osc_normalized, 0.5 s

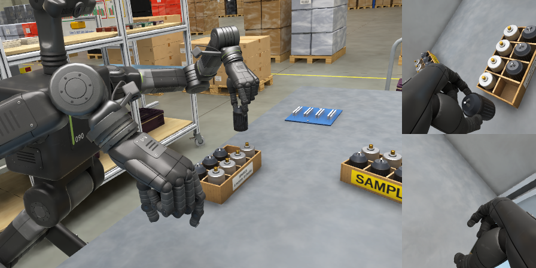R 499 -352 161, 0 0 -100, 100 0 0, 32, tips 15 14 124, 15 79 125, 7 43 74, -10 40 66, -21 39 59. L 485 192 151, 0 0 -100, -63 77 0, 22, tips 15 -21 124, 15 -72 125, 6 -45 62, -10 -42 56, -22 -41 51. Base. Camera 696 -742 456, -32 88 -36, 95 31 -9

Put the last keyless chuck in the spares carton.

[0.000, -0.005, -0.002, 0.000, 0.000, 0.000, 0.33, 0.000, 0.000, 0.000, 0.000, 0.000, 0.000, 0.000, 0.000, 0.000, 0.000, 0.000, 0.000, 0.000, 0.000, 0.000, -0.101, -0.353, -0.022, -0.003, 0.000, -0.048, 0.86, 0.000, 0.000, 0.000, 0.000, 0.000, 0.000, 0.000, 0.000, 0.000, 0.000, 0.000, 0.000, 0.000, 0.000, 0.000, 0.000, 0.000, 0.000]
